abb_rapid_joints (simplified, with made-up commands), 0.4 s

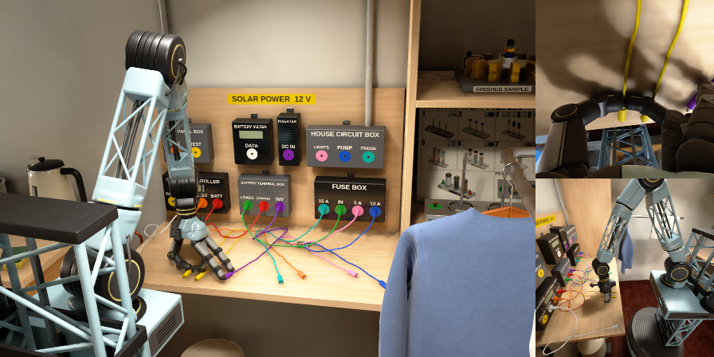R joints 12 27 21 132 -21 34 119, 488 35 4, -15 -7 -99, -3 -100 7, 0, tips 0 -13 157, 30 119 162, 0 7 159, -30 119 162. Torso joints 461. Base. Camera -755 -720 836, 87 34 -35, 35 -94 -5
MoveAbsJ [11.8,26.6,20.9,131.8,-21.5,34.1,118.5], v10, fine, tool0;
g_MoveTo 0.0;
Set_thumb [0.0,-13.3,156.6];
Set_index [30.3,118.6,162.1];
Set_middle [0.0,7.3,158.9];
Set_ring [-30.3,118.6,162.0];
Set_torso [460.6];
Set_base [0.0,0.0,0.0];

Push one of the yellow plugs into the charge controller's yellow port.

MoveAbsJ [13.3,23.2,22.4,131.0,-18.5,37.9,115.7], v80, fine, tool0;
Set_thumb [0.0,-5.5,152.6];
Set_index [30.3,105.8,170.6];
Set_middle [0.0,-6.2,151.4];
Set_ring [-30.3,105.9,170.5];
